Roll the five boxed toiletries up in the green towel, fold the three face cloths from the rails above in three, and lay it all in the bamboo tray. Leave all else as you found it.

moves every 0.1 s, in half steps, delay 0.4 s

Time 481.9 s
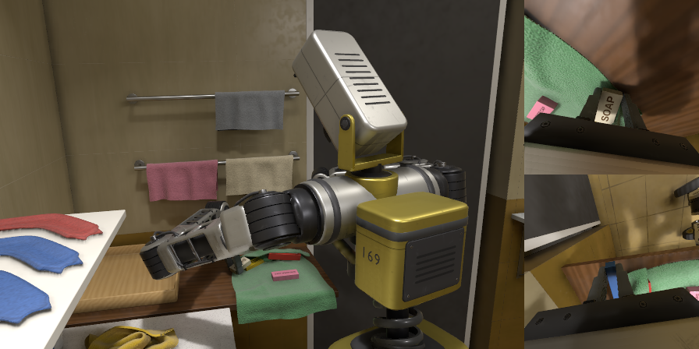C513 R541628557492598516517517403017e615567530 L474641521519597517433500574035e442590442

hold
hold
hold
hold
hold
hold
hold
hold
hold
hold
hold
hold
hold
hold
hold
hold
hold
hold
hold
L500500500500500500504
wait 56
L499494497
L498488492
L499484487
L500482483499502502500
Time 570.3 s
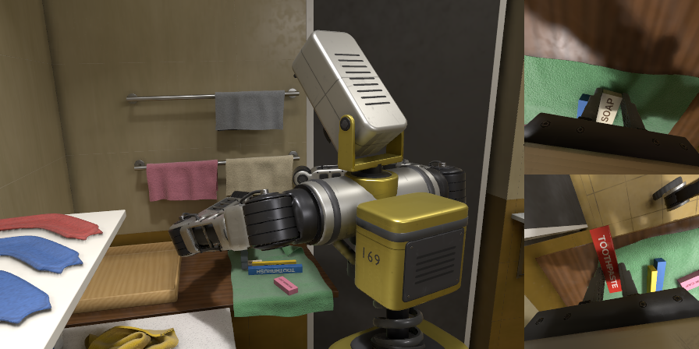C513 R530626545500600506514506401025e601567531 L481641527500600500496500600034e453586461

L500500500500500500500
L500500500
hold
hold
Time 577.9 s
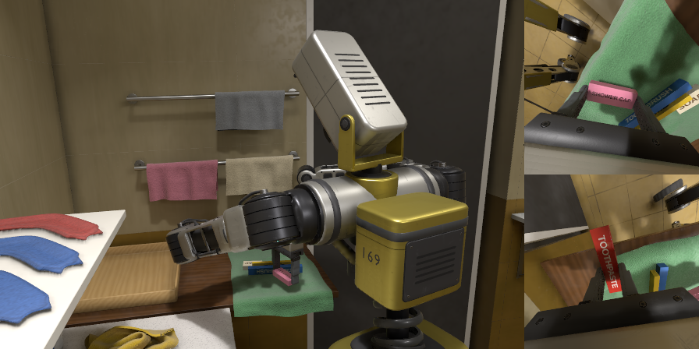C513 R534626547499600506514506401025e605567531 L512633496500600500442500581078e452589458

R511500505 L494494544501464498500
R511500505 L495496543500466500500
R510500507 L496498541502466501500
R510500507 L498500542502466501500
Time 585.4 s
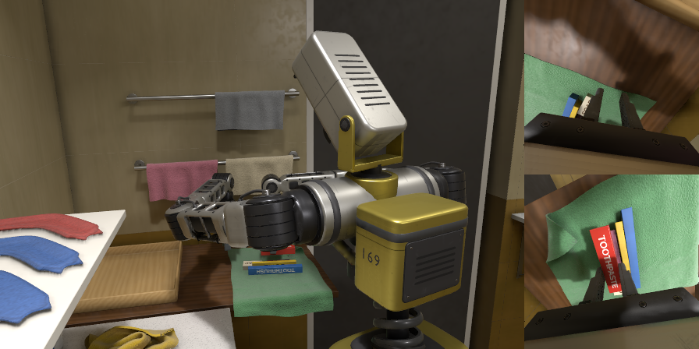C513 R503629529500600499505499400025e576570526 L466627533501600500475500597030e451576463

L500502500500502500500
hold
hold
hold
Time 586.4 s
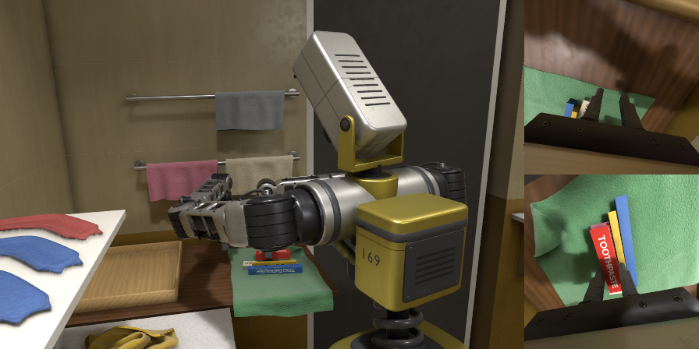C513 R500632527499600500505500400025e572572525 L465628535500600500483500598030e452576464

R500510500e496496499
R500510500
R500506500
hold
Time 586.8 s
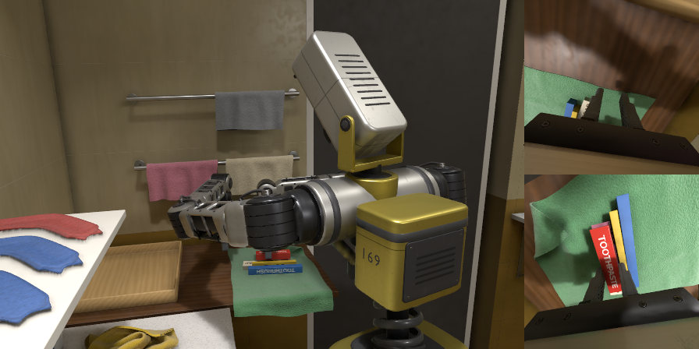C513 R500633528499600500504500400025e572573524 L465628535500600500483500598030e452576464

R500502500
hold
R500500500
hold
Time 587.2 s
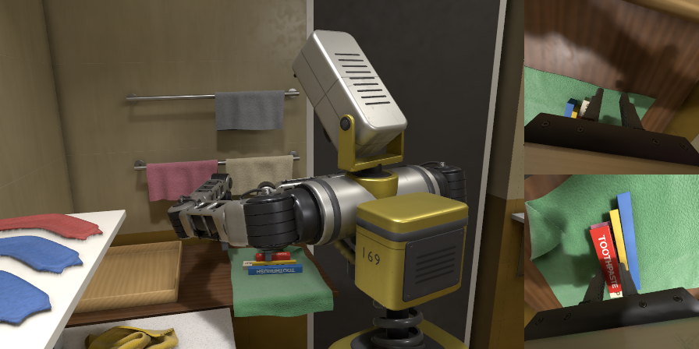C513 R500634528499600500504500400025e572572524 L465628535500600500483500598030e452576464

hold
R500500500500500500510
R500500500500500500505
hold
hold
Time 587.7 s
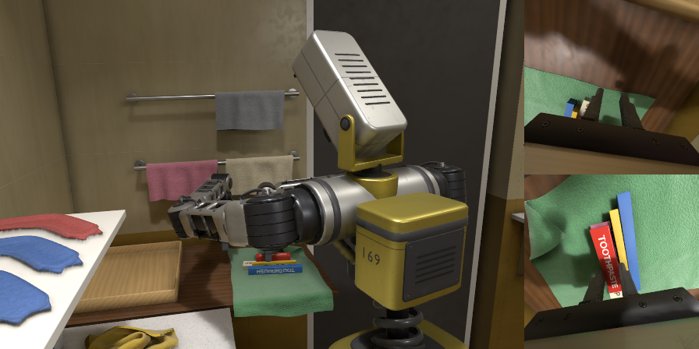C513 R500635528499600500504500400025e572573524 L465628535501600500483500598030e452576464

hold
hold
hold
hold
hold
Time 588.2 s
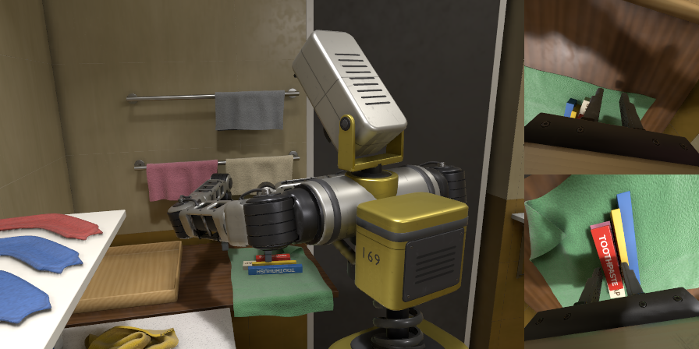C513 R500635528499600500504500400030e572572524 L465628535500600500483500598030e452576464

hold
R500492500 L499500502500494500500
R500484500 L499500504500486500500
R500478500 L501500506500478500500
R500476500500502500504 L500500507502472501504
R502480501500510500500 L499502509503468502500e501494503
R501486503500520500500 L499502512503466502504
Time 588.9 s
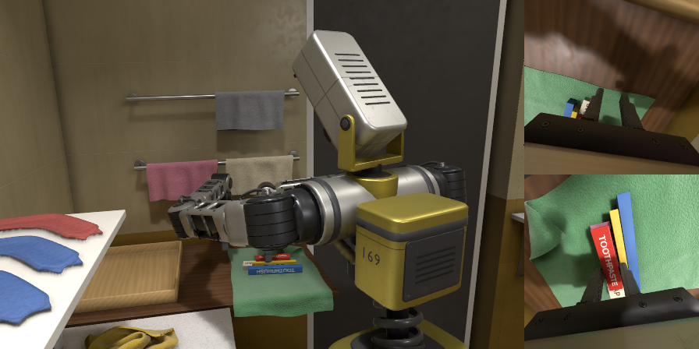C513 R500634528499600499505500400030e572572524 L464628535501600500480500598030e453576464

R503490507500528500503 L498500513506464502500
R506492509501530498505 L500500514506464502500
R511492512499532497500 L499502512506464502500
R512494515500532500503 L501502513507464504504
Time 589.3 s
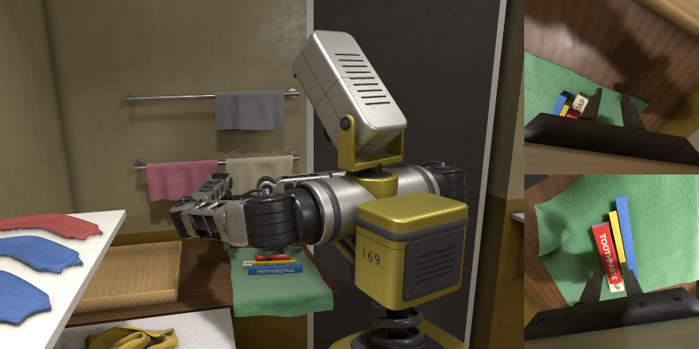C513 R500629528499600500500500400034e573570525 L464628537499600501459499591035e454575465

R512496518500534500500 L503502514507464504500
R514496519500532500500 L502502516508464503500
R515496520500532500500 L502502516506464502500
R517496518500532500505 L500502514506464502504
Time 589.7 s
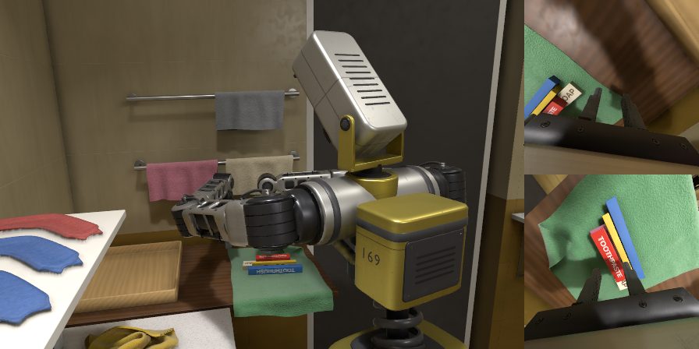C513 R501627529500600500480500402039e573570525 L464628539498600505439495579035e454576466

R517498518500532500500 L503502514508464503500
R515498517501532498503e514492505 L503502514507466504500
R515498517501532498500 L503502514505466503500
R515498517500532500500 L502502516506464502505
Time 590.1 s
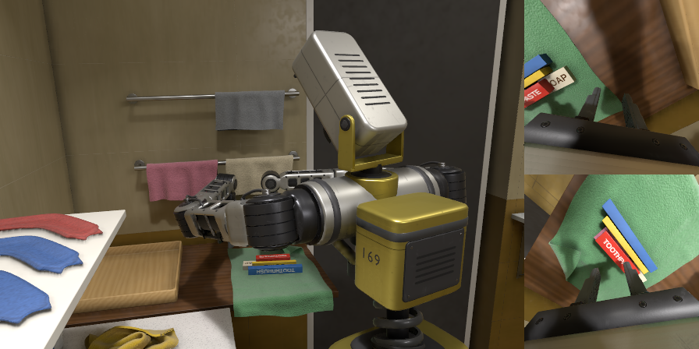C513 R504627533500600500457500410042e576570526 L465628542493599508420490560039e456576467

R513500513500534500500 L502504516509464501500
R511500512500532500504 L502504516510464500500
R511500512500532500500 L504502515510466500500
R513502513500532500500 L506502516510466500504
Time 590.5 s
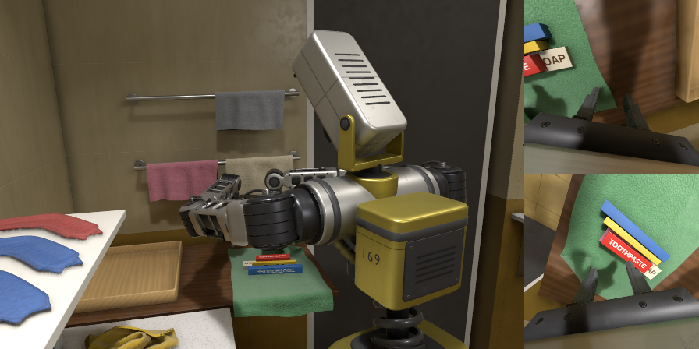C513 R508626537500600500436501423050e579569528 L465629545489599510408486536043e459577469

R514502512500532500500 L504504515510464500500
R512502511500532500504 L504506515511464498500
R512502511500532500500 L506504516511466498500
R513504509500532500503 L503504517510466500504
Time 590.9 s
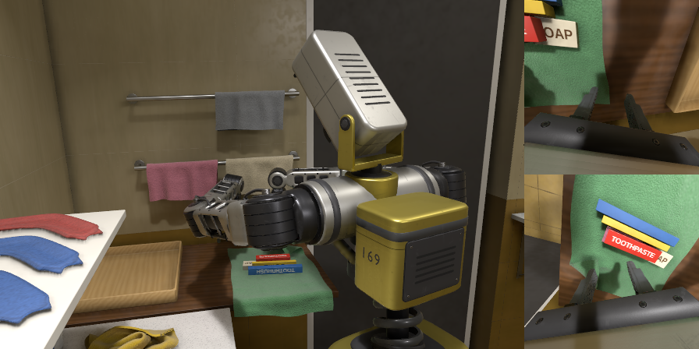C513 R511626540500600500418500443054e582570528 L466629549485598514402484506052e462578471

R513504509500532500500e509496504 L503504517510464500500
R512504511500534500500 L504504515510464500500e515496510
R512502511500534500500 L504506515511466498500
R510504510500532500504 L503506517511466498505
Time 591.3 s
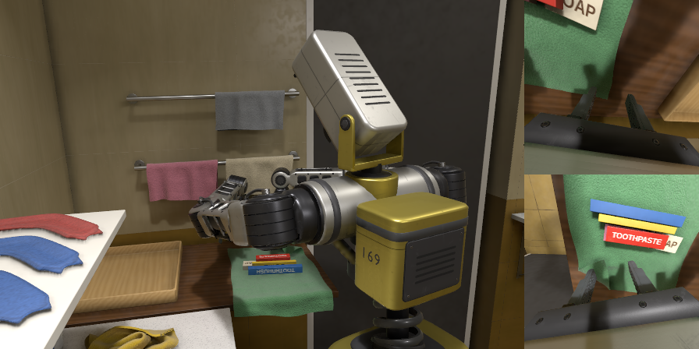C513 R513626543500600500407500464061e585571529 L467630553482597517403486479056e465579472

R509506508500532500500 L502508516508466498500
R509506508500532500500 L502508516510466500500
R509508508500530500500 L500510517511466498500
R506510509500528500503 L500514514509468497500
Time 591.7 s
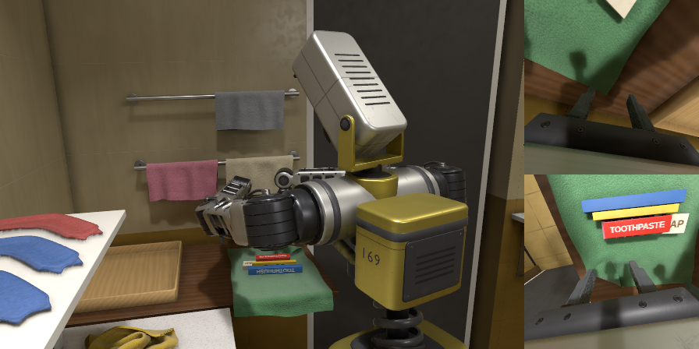C513 R516627545500600500401500486061e586570529 L468631556478596519411489456056e468578474

R504514508500524500500 L500516514508472498500
R504516505500520500500 L498520513508478498503
R502516504500514500500 L499518512507484497500
R501512503500510500500 L500512507504488498500
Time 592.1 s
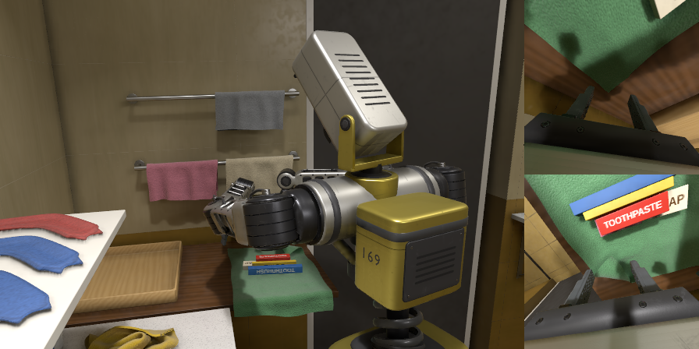C513 R518628546500600500400500509065e588571529 L468633559475595520425494434061e473579476

R502506501 L501506503
L500502500502498501500
R500500500
hold
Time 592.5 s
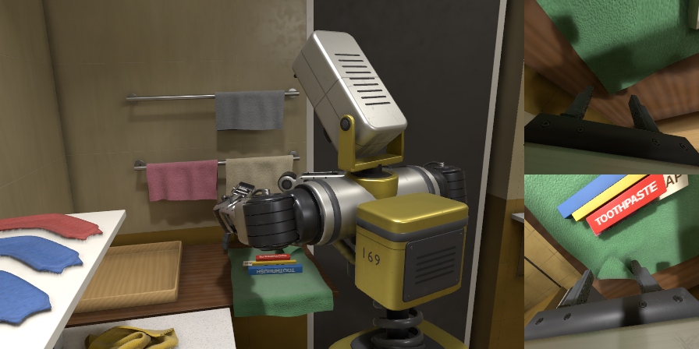C513 R519632548500600500403500524068e588573529 L468637562473594521437499422064e479579479

hold
hold
R500504500500504500500 L499500502
R499508502500506500503 L497502501
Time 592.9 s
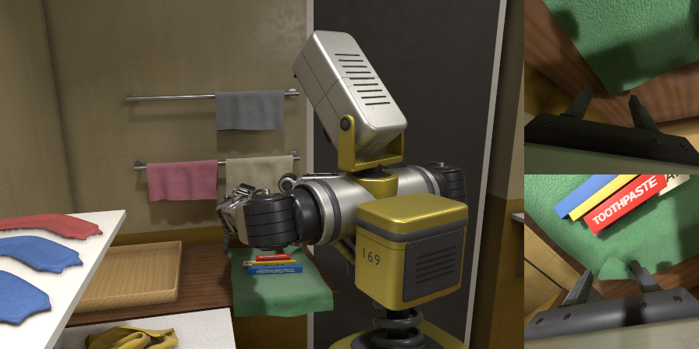C513 R519632548500600500403500526068e588574529 L468638562472594521440500420064e480579479

R498512503500508500500 L496504502
R498514503500510500500 L494506501
R498516503500510500500 L494506501
R499518502 L494508501
R499518502500504500500 L494510501
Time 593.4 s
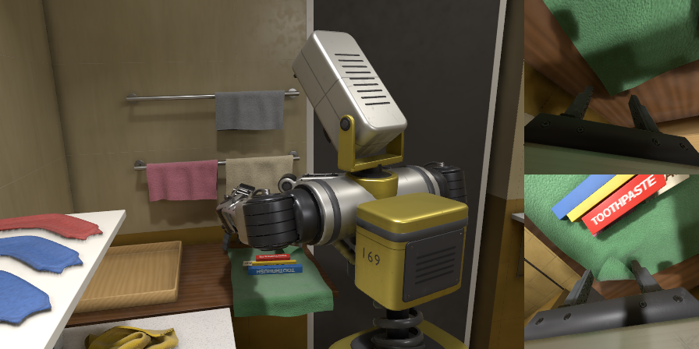C513 R519633548500600500404500529071e588574529 L467638562472594521439500420064e480579479

R501518503 L497508501500500500497
R500516500 L497506501
R499514497 L499506502
R500512500 L499504502
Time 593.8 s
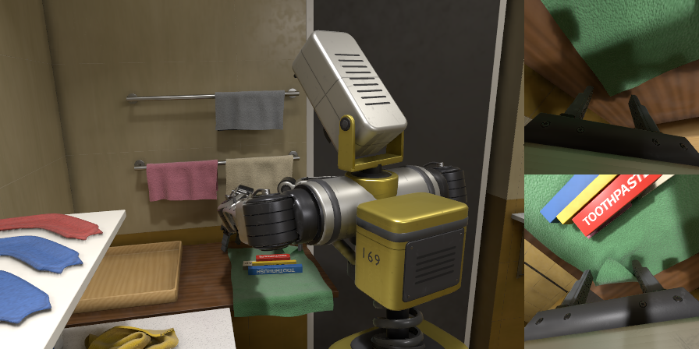C513 R518637549500600500406500534071e587576528 L466640562472594521440500420064e481579479

R500508500 L499504502
hold
hold
hold
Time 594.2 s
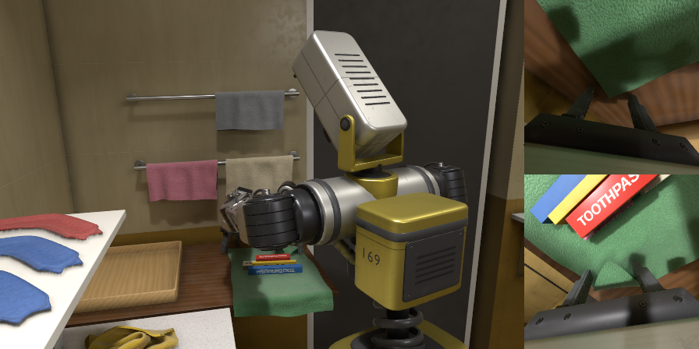C513 R518640549500600500406500535071e587578528 L466641563472594521440500420061e483579480

hold
hold
L500502500
hold
L499502502
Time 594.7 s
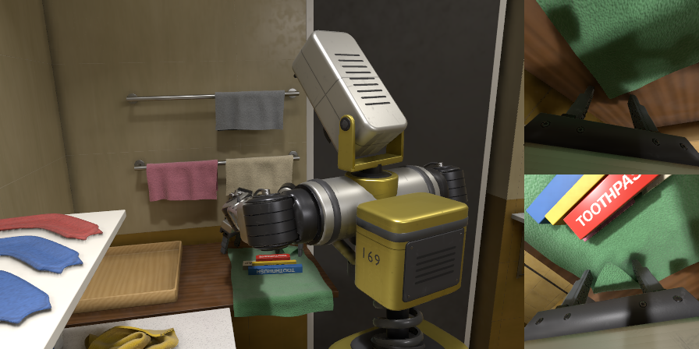C513 R518641549500600500406500535071e587578528 L465642563472594521440500420061e484578480

hold
L500500500500500500490
hold
hold
L500502500
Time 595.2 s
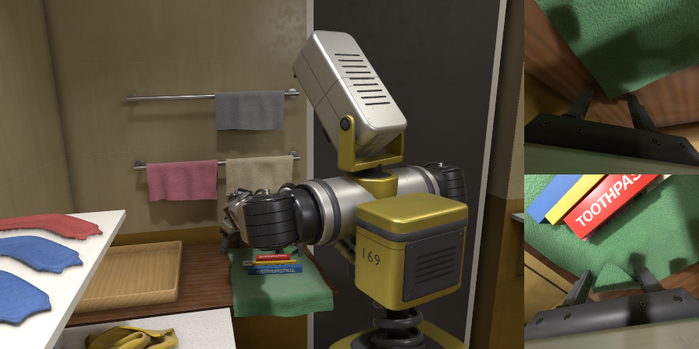C513 R518641549500600500406500535071e587578528 L465642563472594521440500420061e485578480

L499502502500500500490
hold
L500500500
L500502500
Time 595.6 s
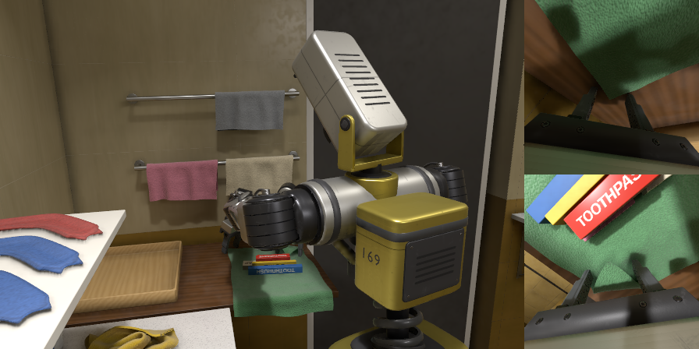C513 R518641549500600500406500535071e587578528 L465642563472594521440500420051e485578480

L498504499500500500490
L500504500
hold
L498506499
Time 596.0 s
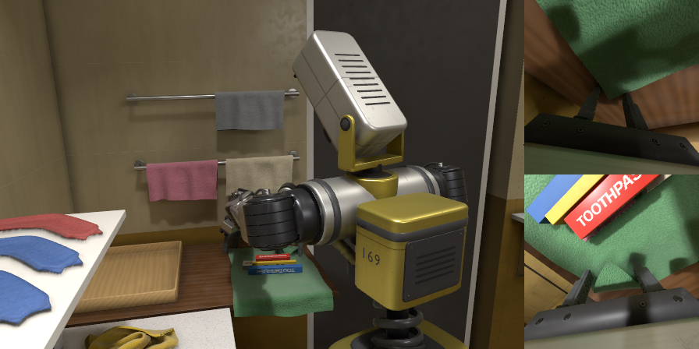C513 R518641549500600500406500535071e587578528 L465642563472594521440500420041e486578481

L498506499500500500490
hold
R499502502 L500504500498500499497
hold
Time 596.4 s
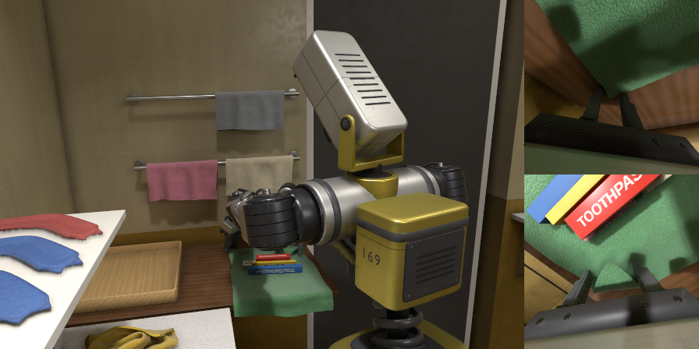C513 R518641549500600500406500535071e587578528 L465642563472594521439500420031e486578481

L500506500500500500491
hold
hold
L498504499
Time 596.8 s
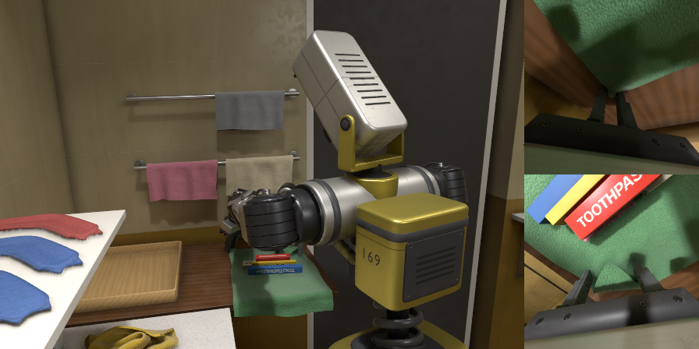C513 R518641549500600500406500535071e587578528 L465642563473594520439500420018e488577482

L498504499500500500495
hold
hold
hold
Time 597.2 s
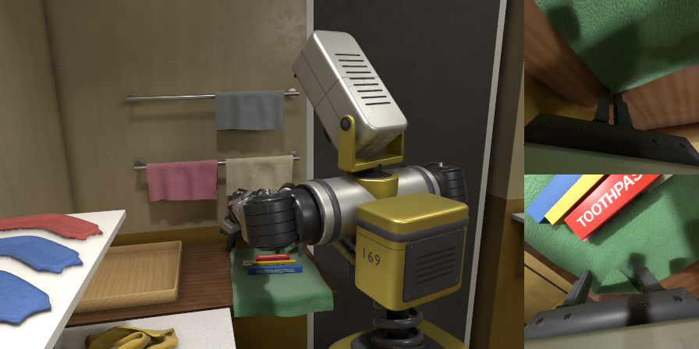C513 R518641549500600500406500535071e587578528 L465642563473594521439500421009e487577481

hold
L498504499500500500490
hold
hold
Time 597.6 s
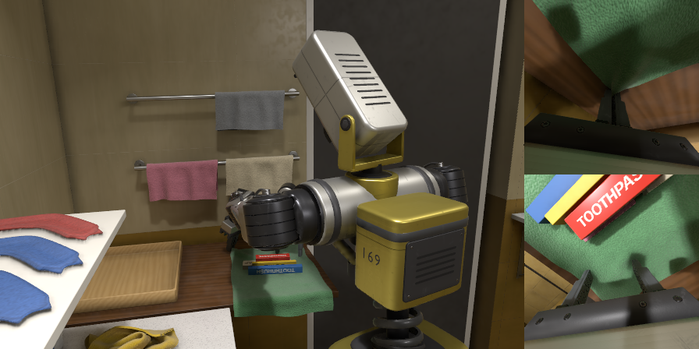C513 R518641549500600500406500535071e587578528 L465642563473594521439500421003e486578481

hold
hold
R500500500500500500481
hold
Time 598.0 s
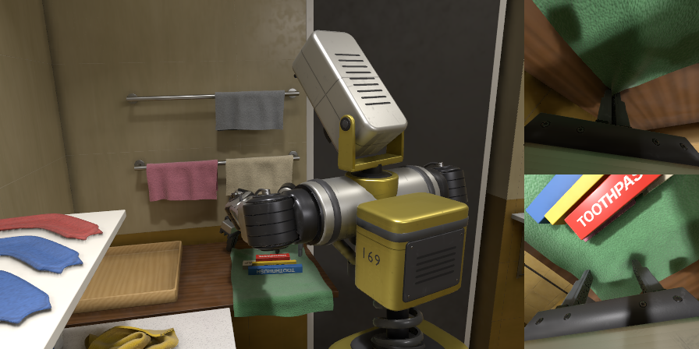C513 R518641549500600500406500535071e587578528 L465642563473594521439500421003e486578481

hold
hold
R499500502500500500482
hold
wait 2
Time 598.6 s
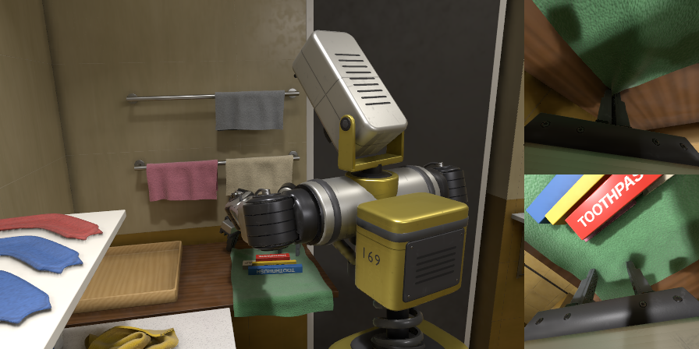C513 R518641549500600500406500535052e587578528 L465642563473594521439500421003e486578481

R500500500500500500482
hold
hold
R500502500
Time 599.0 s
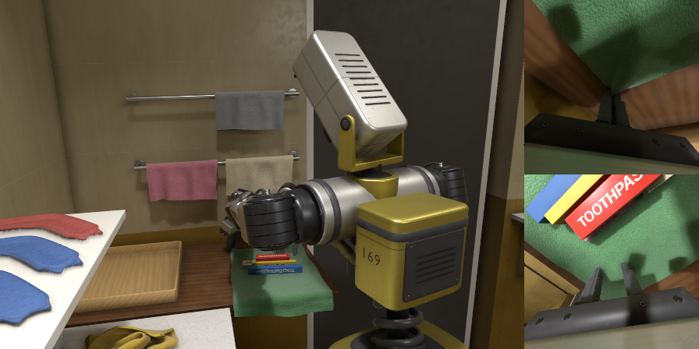C513 R518641549500600500406500535034e587578528 L465642563473594521439500421003e486578481

R500502500500500500484
hold
hold
hold
hold
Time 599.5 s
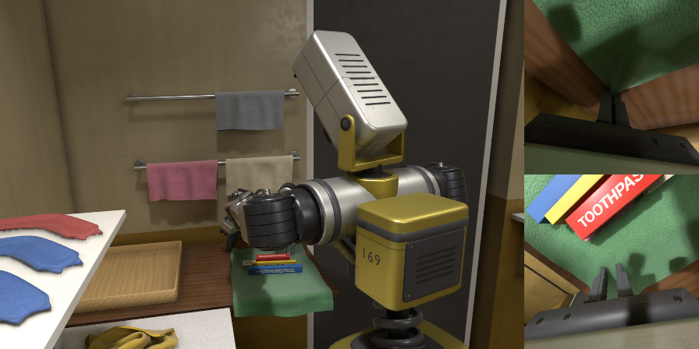C513 R518641549500600500406500535000e587578528 L465642563473594521439500421003e486578481

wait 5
R499494502500500500510
R501486503500500500511
R502480504500502500500e504482505
R504478508500504500512
R508480517505508496500
R512486525512512493515
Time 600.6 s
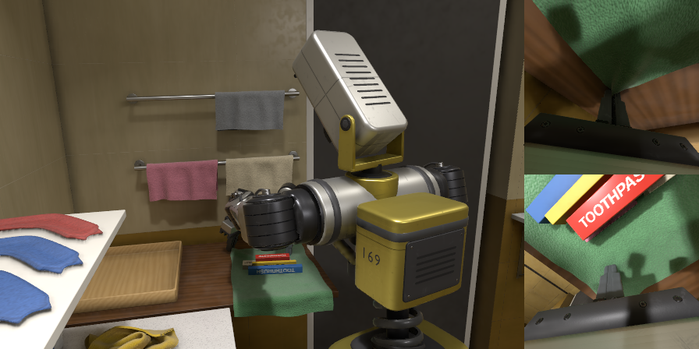C513 R518640549500600500406500535011e587578528 L465642563473594521439500421003e486578481

R517490536516516491500
R521490548519518489513
R520492552521518487500
R521498548521518487506
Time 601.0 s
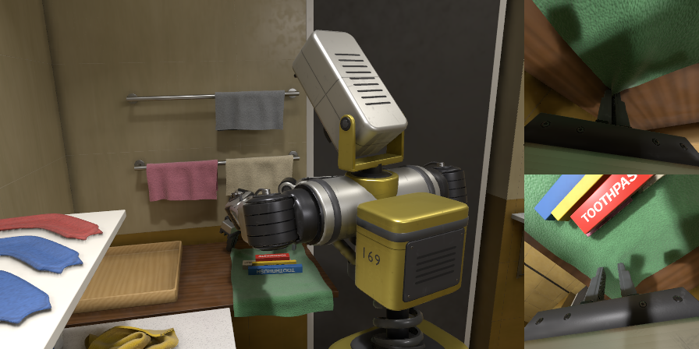C513 R520636551502600503408500539036e587574529 L465642563473594521439500421003e486578481

R518504541518514488500
R514508536516512491505
R509512530513510495500
R506514523511506495500
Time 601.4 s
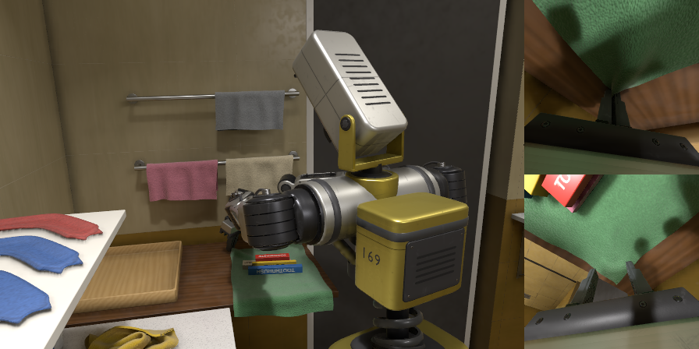C513 R523634560510599514413501549051e586572529 L465642563473594521439500421003e486578481

R506514516508504496500
R505512511506504499500
hold
R501502503500502500503
